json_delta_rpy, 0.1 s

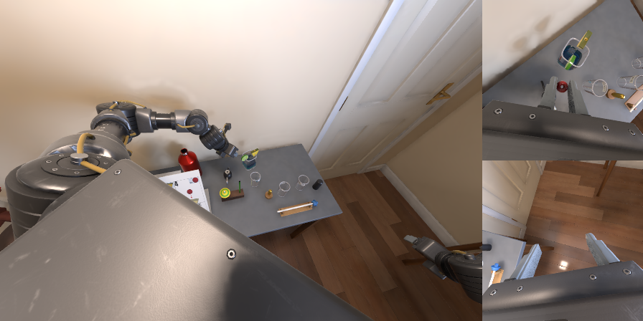R 475 -431 227, 51 -18 -84, -33 -94 1, 81. L 516 332 185, 46 -13 -88, -13 -99 8, 20. Base. Head 32 54. Camera 112 39 817, 50 30 -81, 52 -85 0

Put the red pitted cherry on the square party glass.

{"left": {"position": {"x": 17.3, "y": -14.3, "z": -5.0}, "rotation": {"roll": 1.0, "pitch": -0.6, "yaw": 3.8}}}
